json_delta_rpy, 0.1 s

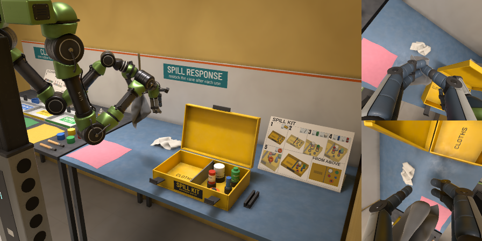R 559 -308 1163, 34 0 -94, -88 -35 -32, 37, tips 0 -28 145, 12 26 146, -12 26 147. L 566 -169 1253, 54 0 -84, 36 -90 23, 0, tips 0 7 144, 12 0 145, -12 -3 146. Base. Camera -720 -1280 1736, 78 51 -38, 54 -84 -1

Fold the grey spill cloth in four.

{"right": {"grip": 0.29}}
